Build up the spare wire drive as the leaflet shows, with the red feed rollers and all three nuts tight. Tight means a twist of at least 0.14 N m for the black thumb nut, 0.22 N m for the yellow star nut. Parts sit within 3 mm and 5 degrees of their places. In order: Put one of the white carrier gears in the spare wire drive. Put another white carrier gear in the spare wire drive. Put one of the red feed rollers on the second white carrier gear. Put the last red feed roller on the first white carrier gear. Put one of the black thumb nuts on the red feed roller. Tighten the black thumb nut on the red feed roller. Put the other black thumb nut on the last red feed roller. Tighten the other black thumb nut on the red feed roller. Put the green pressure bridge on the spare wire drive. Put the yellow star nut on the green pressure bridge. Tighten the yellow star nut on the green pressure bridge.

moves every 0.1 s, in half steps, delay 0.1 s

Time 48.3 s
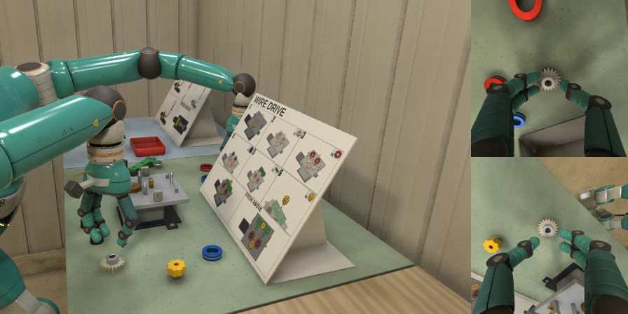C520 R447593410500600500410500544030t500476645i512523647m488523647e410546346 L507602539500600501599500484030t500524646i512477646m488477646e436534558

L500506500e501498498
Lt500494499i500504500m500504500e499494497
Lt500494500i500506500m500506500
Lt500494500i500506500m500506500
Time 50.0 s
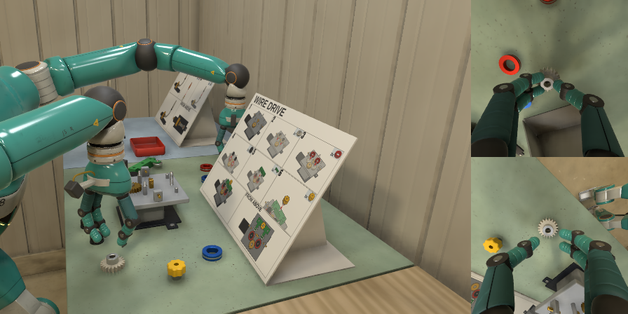C520 R447593411500600500410500544030t500476645i512523647m488523647e410546346 L500594531500600501600500492012t500514645i512484646m488485646e434528560

L438458423498478499500
L434462422498478499500
L434464422499478502500e492470494
L435464420499478502500e497468485
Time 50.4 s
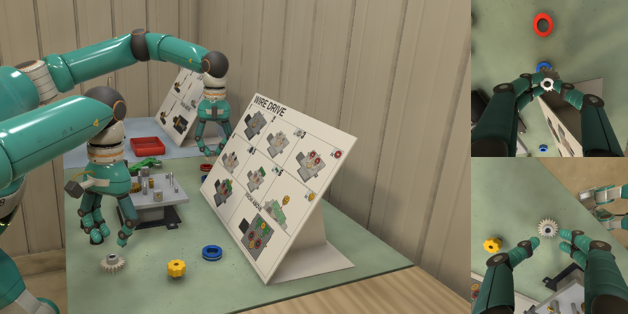C520 R447593411500600500410500544030t500476645i512523647m488523647e410546346 L486585514501600500600499509012t500514645i512484646m488485646e430521562

L436466418499478502500e499468479
L436468418499478502500
L435470420500478500500
L434474419500478500500
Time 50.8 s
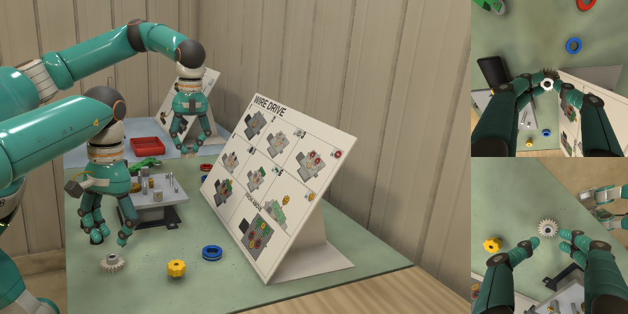C520 R447593410500600500410500544030t500476645i512523647m488523647e410546346 L471578496500600500597500525012t500514645i512484646m488485646e430514558

L433478416499478502500
L435482417499478502500
L437488421499478502500e509474451
L441496427497480501500e506472449
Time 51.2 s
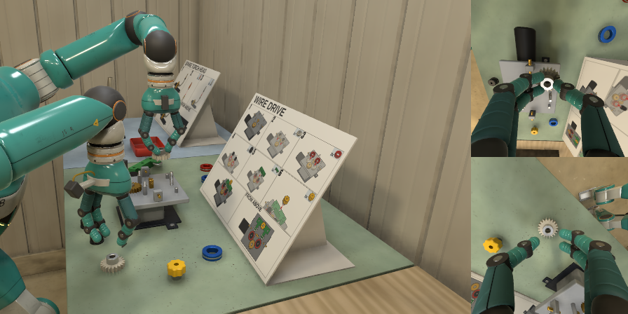C520 R447593410500600500410500544030t500476645i512523647m488523647e410546346 L456573478500600500591500541012t500514645i512484646m488485646e432509549

L456502446498486499500e505482460
L473506466500492500500
L488504485
hold
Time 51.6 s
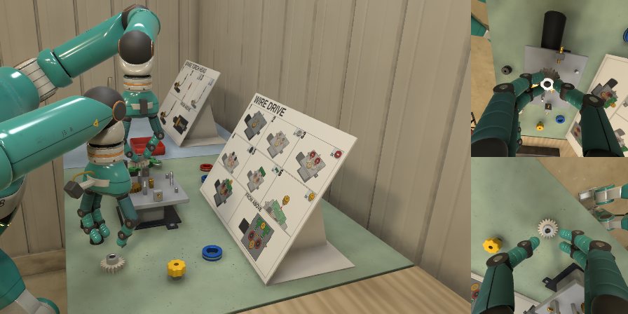C520 R447593410500600500410500544030t500476645i512523647m488523647e410546346 L448574467500600500587500549012t500514645i512484646m488485646e433505539

L500500500
hold
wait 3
R501502498 L499502502499498502500
R502504496 L501506503496498503500
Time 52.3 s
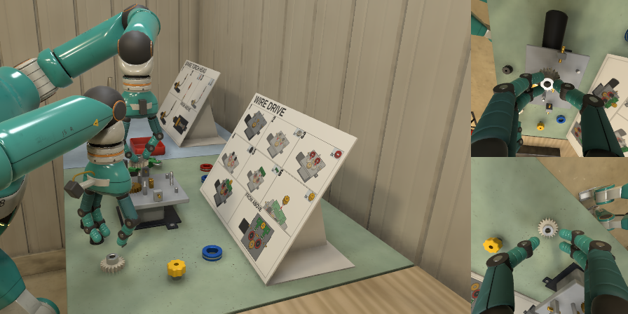C520 R447593410500600500410500544030t500476645i512523647m488523647e410546346 L447574467500600500587500549012t500514645i512484646m488485646e434505539

R502508496 L502510501
R502510496 L502510501
R502510496 L499510502
R502508496 L499510502
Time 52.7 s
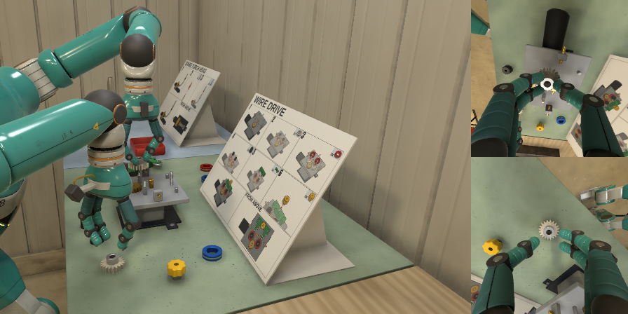C520 R448595410500600500410500544030t500476645i512523647m488523647e410547346 L448576468499600498587502550012t500514645i512484646m488485646e434506540

R501510498 L500510500
R501510498 L500510500
R500510500 L500510500
R500510500 L500510500
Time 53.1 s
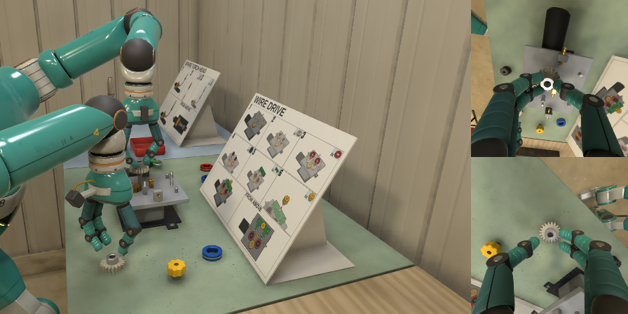C520 R448597409500600500410500544030t500476645i512523647m488523647e410548345 L448578468499600498587502550012t500514645i512484646m488485646e434507540

R500510500 L500510500
R500510500 L500510500
R500510500 L500510500
R500510500 L500510500
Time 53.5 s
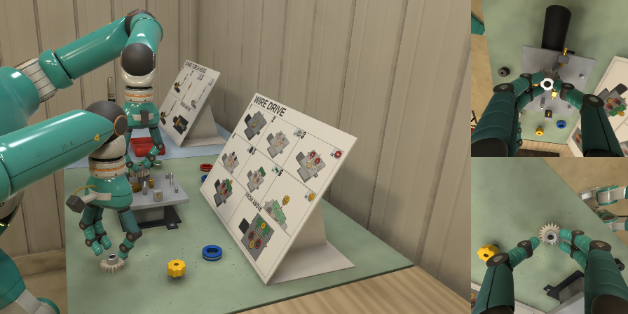C520 R448599409500600500410500544030t500476645i512523647m488523647e410549345 L448580468499600498587502550012t500514645i512484646m488485646e435508540

R500510500 L500512500
R500510500 L500510500
R500508500 L500510500
L500510500
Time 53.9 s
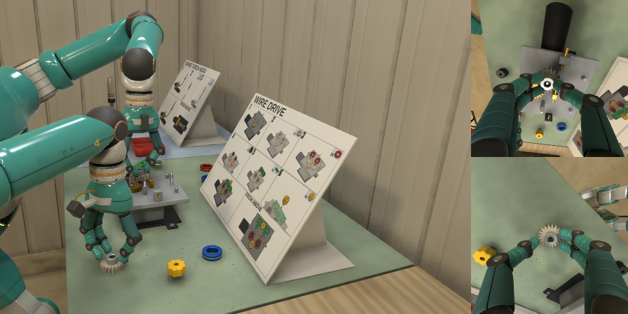C520 R448601409500600500410500544030t500476645i512523647m488523647e410550345 L448583468499600498587502550012t500514645i512484646m488485646e436509540

L500510500
L500510500
L500510500
L499510502
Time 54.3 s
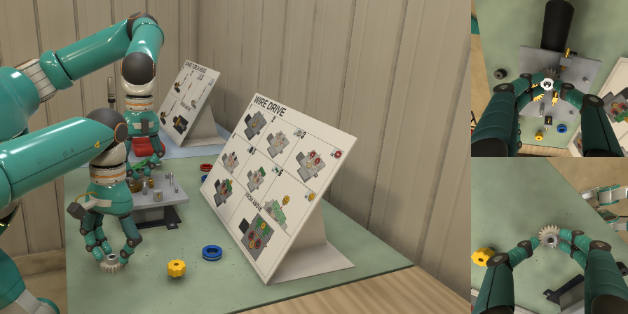C520 R448602409500600500410500544030t500476645i512523647m488523647e410550345 L448585468499600498587502550012t500514645i512484646m488485646e436510540

L499508502
hold
L500500500
hold
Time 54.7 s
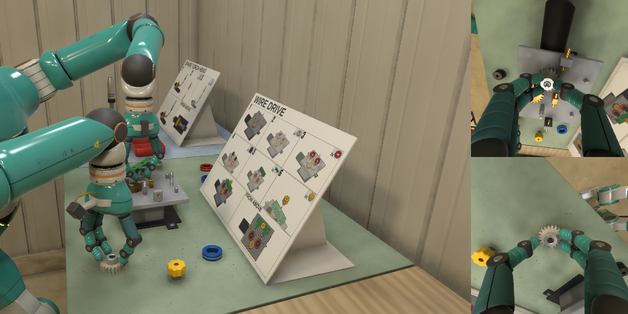C520 R448602409500600500410500544030t500476645i512523647m488523647e410550345 L448586468499600498587502550012t500514645i512484646m488485646e436510540

hold
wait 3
R500502500t500504501i500494500m500494500 Lt500493498i500507498m500505498
R500504500 L499496502t500498499i500502499m500502499
R500504500t500505500i500494500m500494500 L499488502t500501500i500499500m500499500
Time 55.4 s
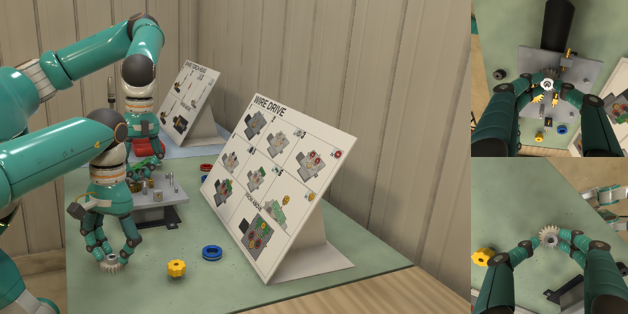C520 R448602409500600500410500544026t500477646i512521647m488521647e410550345 L448586468499600498587502550012t500514645i512484647m488485646e436510539

Rt500506500i500494500m500494500 L501480503t500502500i500498500m500498500
Rt500506500i500494500m500494500 L504468506t500503500i500497500m500497500
Rt500506500i500494500m500494500 L511460517t500505500i500496500m500496500
Rt500502499i500498499m500498499 L526472547t500506500i500496500m500496500
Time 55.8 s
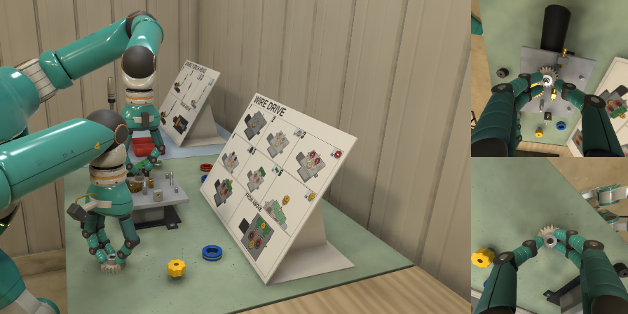C520 R448603409500600500410500544015t500483646i512515647m488515647e409550345 L448580469499600498587502550018t500517646i512482647m488482647e435509540

Rt500506497i500496498m500496498 L540490575t500505500
Rt500510496i500493497m500493497 L550506591m500498500
Rt500512495i500491496m500491496 L552514596
R500498500 L554520597503500499500t500501500e475520557
